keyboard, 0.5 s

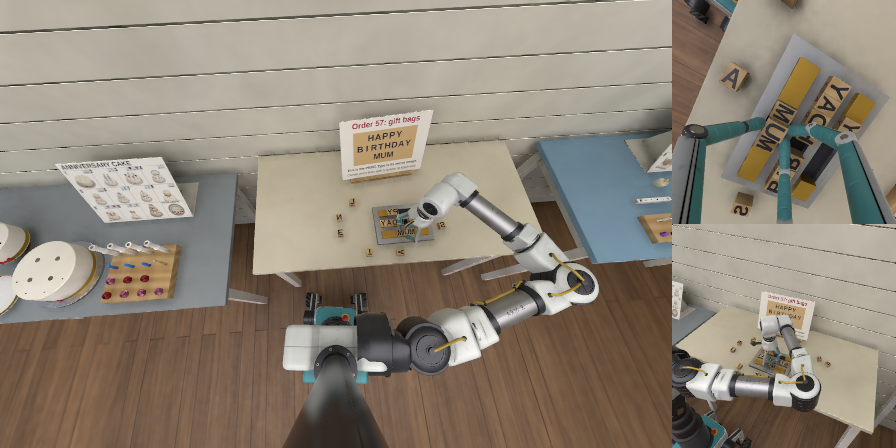R 278 882 322, -2 100 8, -7 -8 99, 23, tips 0 -33 200, 10 6 201, -8 6 200. Base. Camera 922, 0 93 36, 100 1 0

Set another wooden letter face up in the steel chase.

> a1 f7 k4 l1 x16
